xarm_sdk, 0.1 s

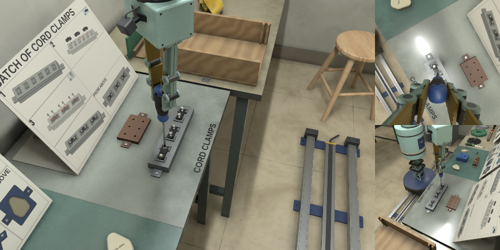R 622 -530 211, 0 0 -100, 80 -60 0, 32. Camera 394 28 726, 21 -67 -71, -96 -29 0
arm.set_servo_cartesian([622.1, -530.1, 210.6, 179.9, -0.1, 53.2])
arm.set_gripper_position(154)

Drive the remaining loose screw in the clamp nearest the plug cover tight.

arm.set_servo_cartesian([622.1, -529.1, 206.6, 179.9, 0.0, 32.6])
arm.set_gripper_position(0)
